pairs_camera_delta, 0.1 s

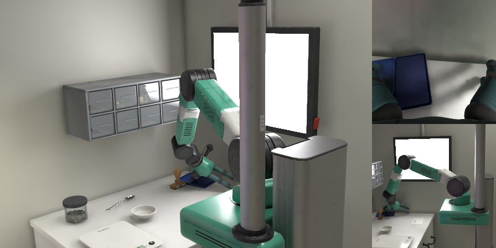R 117 222 1847, 52 56 64, 72 12 -69, 126, tips 18 -100 127, 18 101 129, -18 101 129, -18 -102 129. Camera 1530, -4 -97 -23

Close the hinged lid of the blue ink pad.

position x=+14 y=+3 z=-11 rotation rx=-0.2 ry=+0.0 rz=-0.1 thumb thumb_x=+0 thumb_y=-1 thumb_z=-1 index index_x=+0 index_y=+1 index_z=-1 middle middle_x=+0 middle_y=+1 middle_z=-1 ring ring_x=+0 ring_y=-1 ring_z=-1
